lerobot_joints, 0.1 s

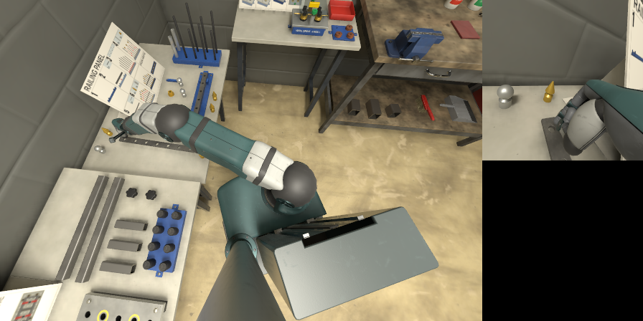R joints -47 76 57 -3 32, 575 605 44, -3 43 -90, 92 38 14, 0, tips 21 44 80, 17 48 125, 6 43 74. Torso joints 648. Base. Camera -6 158 814, 35 -10 -93, -28 -96 0
{"j1.pos": -47.4, "j2.pos": 75.6, "j3.pos": 56.6, "j4.pos": -2.8, "j5.pos": 31.7, "grip.pos": 0, "thumb_x.pos": 20.8, "thumb_y.pos": 43.9, "thumb_z.pos": 80.4, "index_x.pos": 17.1, "index_y.pos": 48.3, "index_z.pos": 124.7, "middle_x.pos": 6.0, "middle_y.pos": 43.3, "middle_z.pos": 74.2, "t1.pos": 648.1, "forward.pos": 0.0, "left.pos": 0.0, "turn_left.pos": 0.0}

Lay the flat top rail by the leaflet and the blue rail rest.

{"j1.pos": -47.5, "j2.pos": 77.6, "j3.pos": 54.1, "j4.pos": -3.3, "j5.pos": 32.3, "grip.pos": 0, "thumb_x.pos": 20.7, "thumb_y.pos": 43.8, "thumb_z.pos": 80.3, "index_x.pos": 16.8, "index_y.pos": 47.7, "index_z.pos": 124.3, "middle_x.pos": 6.0, "middle_y.pos": 43.2, "middle_z.pos": 74.1, "t1.pos": 648.2, "forward.pos": 0.1, "left.pos": 0.0, "turn_left.pos": 0.0}
